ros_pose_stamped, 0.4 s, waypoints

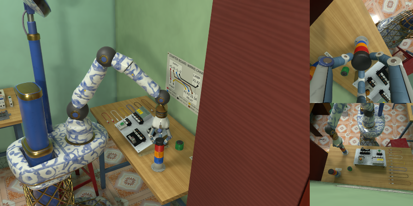R 363 -312 964, 0 0 -100, -29 96 0, 45, tips 0 -31 146, 27 15 146, -26 16 146. Base. Camera -466 -1269 1862, 56 68 -47, 79 -61 4
pose: {position: {x: 0.3629, y: -0.3121, z: 0.9643}, orientation: {x: -0.148, y: 0.989, z: -0.002, w: 0.000}}
gripper: {position: 0.0452}
thumb: {thumb_x: 0.0000, thumb_y: -0.0305, thumb_z: 0.1458}
index: {index_x: 0.0269, index_y: 0.0147, index_z: 0.1459}
middle: {middle_x: -0.0264, middle_y: 0.0156, middle_z: 0.1459}
base: {forward: 0.0000, left: 0.0000, turn_left: 0.000}

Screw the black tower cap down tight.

pose: {position: {x: 0.3630, y: -0.3120, z: 0.9649}, orientation: {x: 0.231, y: 0.973, z: -0.002, w: -0.001}}
gripper: {position: 0.0302}
thumb: {thumb_x: 0.0000, thumb_y: -0.0206, thumb_z: 0.1424}
index: {index_x: 0.0122, index_y: 0.0069, index_z: 0.1403}
middle: {middle_x: -0.0136, middle_y: 0.0078, middle_z: 0.1409}
base: {forward: 0.0000, left: -0.0002, turn_left: 0.000}
